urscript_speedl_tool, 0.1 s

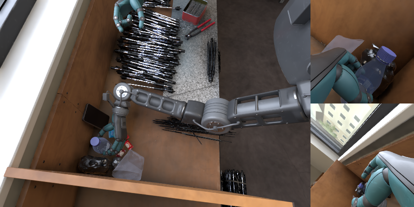R -78 441 460, 23 16 -96, -97 0 -23, 33, tips 15 14 124, 15 80 126, 6 43 74, -10 41 66. L -201 704 123, -72 46 -52, -59 0 81, 47, tips 15 -16 124, 21 -78 125, 4 -78 125, -13 -76 121. Base. Camera 775, 0 92 39, 100 0 0

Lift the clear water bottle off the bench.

speedl(in_tool([0.000, 0.000, 0.000, 0.00, 0.00, 0.00]), a=5) # right
rq_move(169) # right
set_thumb([0.000, 0.000, 0.000]) # right
set_index([0.000, 0.000, 0.000]) # right
set_middle([0.000, 0.000, 0.000]) # right
set_ring([0.000, 0.000, 0.000]) # right
speedl(in_tool([0.000, 0.000, 0.000, 0.00, 0.00, 0.00]), a=5) # left
rq_move(171) # left
set_thumb([0.000, 0.000, 0.000]) # left
set_index([0.000, 0.000, 0.000]) # left
set_middle([0.000, 0.000, 0.000]) # left
set_ring([0.000, 0.000, 0.000]) # left
set_base([0.000, 0.000, 0.00])
